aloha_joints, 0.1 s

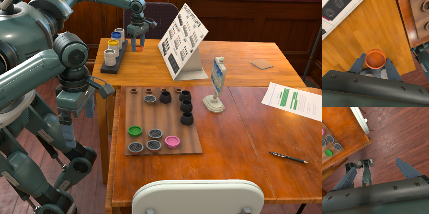R joints 109 67 -82 106 -75 111 -137, 400 -331 319, 1 0 -100, 0 -100 0, 110. L joints 75 100 -81 103 91 -83 -23, 317 544 133, 1 0 -100, -43 -90 0, 54. Torso joints 337. Base. Camera 693 -911 838, -13 80 -58, 98 20 5
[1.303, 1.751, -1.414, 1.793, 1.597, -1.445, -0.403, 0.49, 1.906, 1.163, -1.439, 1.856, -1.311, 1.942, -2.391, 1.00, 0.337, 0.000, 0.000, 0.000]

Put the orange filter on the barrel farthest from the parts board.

[1.308, 1.829, -1.424, 1.696, 1.618, -1.454, -0.577, 0.44, 1.905, 1.164, -1.440, 1.857, -1.313, 1.941, -2.391, 1.00, 0.338, 0.000, 0.000, 0.000]
